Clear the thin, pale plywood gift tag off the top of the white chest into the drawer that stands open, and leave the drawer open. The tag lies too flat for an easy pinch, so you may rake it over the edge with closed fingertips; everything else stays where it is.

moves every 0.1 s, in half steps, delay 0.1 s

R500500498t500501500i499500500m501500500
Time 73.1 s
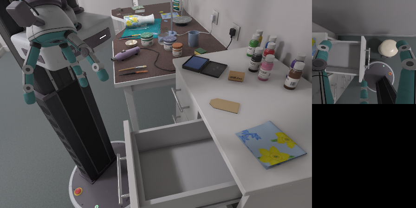C542 R460545319523585452410537522120t500431623i559534623m441534623e432451377

R504502501t500512500i490494500m510494500
R512506508500498498500
R526510515499494496500t500510499i491495499m509495499
R542518524501490496500t500507499i491495499m509495499
R557524535501488494500t500506500i490494500m510494500
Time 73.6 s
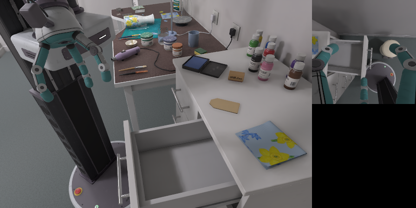C542 R464547321526584453410538519098t500444623i548528623m452528623e434451376

R568530540500484492500t500505500i489494500m511494500
R578536547500482490500t500505500i489494500m511494500
R582540550502482489500t500507500i490494500m510494500
R585542551504482489500t500508500i490494500m510494500
R585544553504482489500t500509500i490494500m510494500
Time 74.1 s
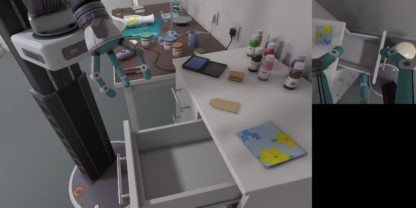C542 R483556332539582458411545506069t500453623i533519623m467519623e445456372

R585546553504482489500t500509500i490494500m510494500
R585546553504484489500t500511500i489494500m511494500
R583546554506486489500t500512500i489494500m511494500
R581548552506486490500t500512500i489494500m511494500
R581550552506488490500t500512500i495497500m505497500
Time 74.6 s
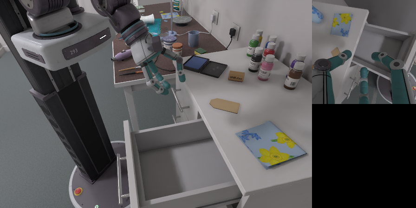C542 R506568346551580468415553496036t500469623i518511623m482511623e464466371

R581550552506488490500t500512500i495497500m505497500
R580550550506490490500t500512500i496498500m504498500
R579552550508492490500t500503498i493496497m507496497
R576554549508494490500t500511494i482490489m518490489
R576554547508494490500t500504498i495497497m505497497
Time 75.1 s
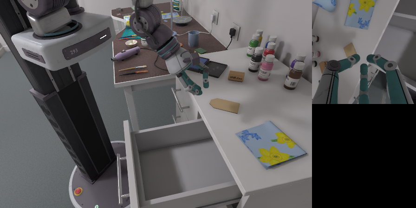C542 R528583359560577478420560492012t500484622i510506622m490506622e480481375

R573554545508494490500t500511496i490494494m510494494
R569554544508496492500t500514494i484491488m516491488
R562550540508498492500t500514493i483490486m517490486
R555546535508498492500t500494504i504503503m496503503
R547540529507500494500i508505504m492505504
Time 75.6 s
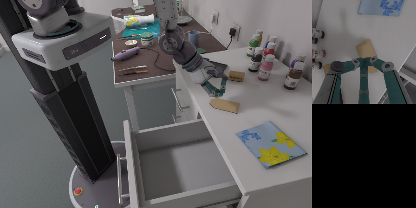C542 R548598371566573486425566494000t500493619i505503619m495503619e492502383

R538534523505500495500
R526524515505500495500i505503502m495503502
R514516509t500499501
R505506505
R500502502
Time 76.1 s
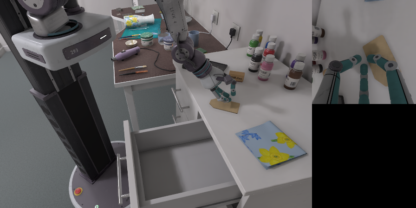C542 R555604375568572488427568496013t500487623i512507623m488507623e495510385

Ri499500500m501500500
hold
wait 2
R497496497
R495496495
hold
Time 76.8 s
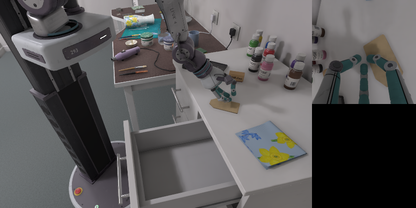C542 R555604376568572489427568496012t500487623i511506623m489506623e495511386

hold
hold
R485492516500496500500
R472486533500494500500
R461490547500490500500
R459498556500488500500
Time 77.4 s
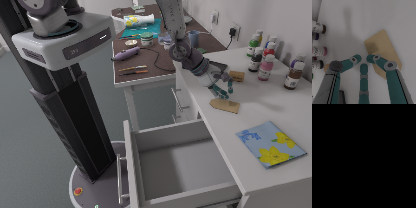C542 R552603380569572491427568494012t500487623i511506623m489506623e494507389

R464504549500490500500
R473508537500492500500
R484506520
R493502508
hold
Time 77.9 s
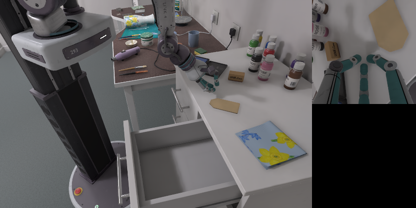C542 R545604390569572496428568488012t500487623i511506623m489506623e495507393

R498500498500500500500
hold
hold
R508486482500504500500
R519476465500508500500
R528478451500510498500
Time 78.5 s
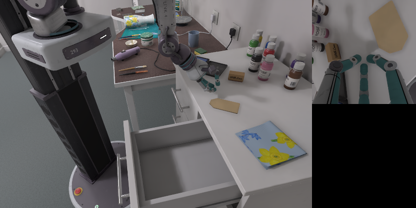C542 R546603388569572495428568490012t500487623i511506623m489506623e495506393

R532490442500512498500
R531500444500510500500
R523506456500508500500
R511504473
hold
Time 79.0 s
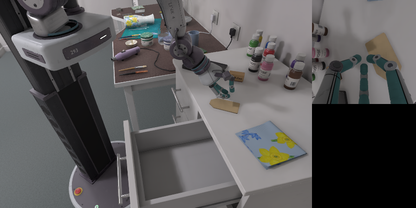C542 R554602376568572489427568496012t500487623i511506623m489506623e494507386

hold
hold
R498500498
R498504498
R500508500
R500508502
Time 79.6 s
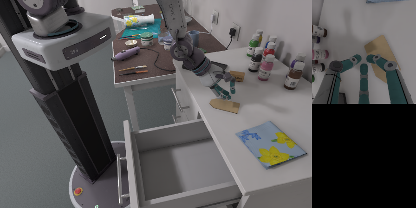C542 R554602376568572488427569496012t500487623i511506623m489506623e494508386

R500508502
R500508502
R500508502500498500500
R500508502
R500508502
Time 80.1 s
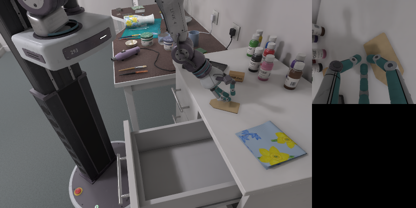C542 R555605377568572489427568496012t500487623i511506623m489506623e495511386

R500508502
R500508502
R500508502500498500500
R500508502
R498498498500500500500
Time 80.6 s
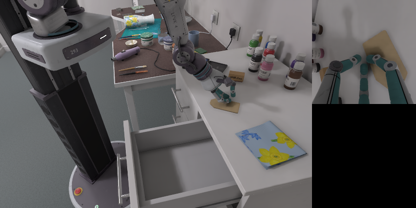C542 R556608377569572490427569495011t500487623i510506622m489506623e495514387

Ri502501502m499501501
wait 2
Ri502501501
hold
Ri503502501
R496502499
R496504499
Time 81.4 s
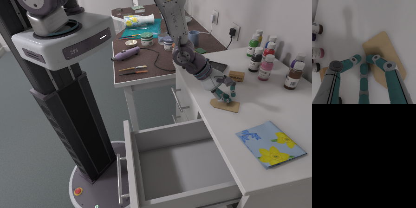C542 R556607378569572490427568495012t500487623i510506623m489506623e495514387

R492504493
R491504488500502500500i504502501
R485504479500504500500
R480504472500506500500i505503502
R473502463500508502500m498501501
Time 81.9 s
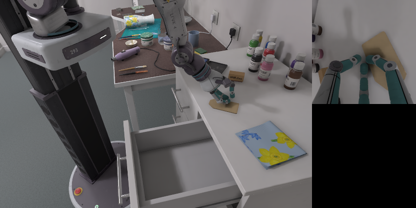C542 R555608376569572488428569496010t500487623i509505622m490506623e495514386

R470502455500510502500
R464502446500512500500i506503503m497502501
R460502439500514500500
R458504438500516500500
R458504440500516500500i506503503
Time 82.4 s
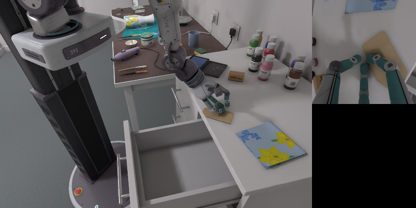C542 R547608364567572482428569503012t500487623i510506622m489506623e493512379

R461504443500514502500
R464502446500514502500
R465502450500512502500i507504504
R467500454500512500500m498501501
R471498459500510500500
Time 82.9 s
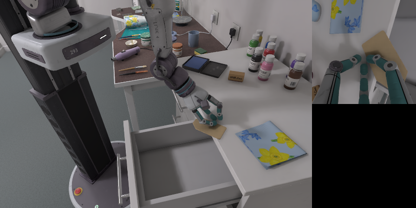C542 R537607350564572473428569513012t500487623i510506623m488507623e490510369

R474500467500508500500
R478498472500508500500m501499500
R480496476500506500500i499500499
R483496479500504500500i496498498
R486496485500504500500i495497498
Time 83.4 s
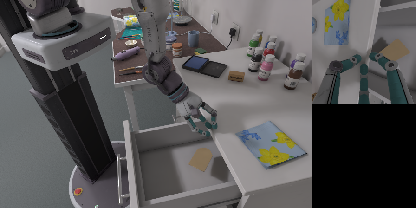C542 R532607343562572469429569517017t500487623i516509626m488507624e488510365

R490496490
Ri498499499
hold
hold
hold
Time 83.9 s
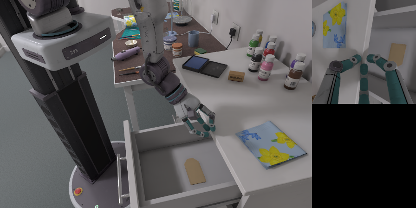C542 R530607341562572468430569519013t500487623i511506624m488507624e487509364

R498476498495494503500t500491500i508505500m493504500
R496452499487486507500t500479500i518510500m482510500
R490434502481480508500t500471500i527516500m473516500
R487422505479476509500t500464500i533519500m467519500
R483418508478474511500t500462499i532519499m467519499
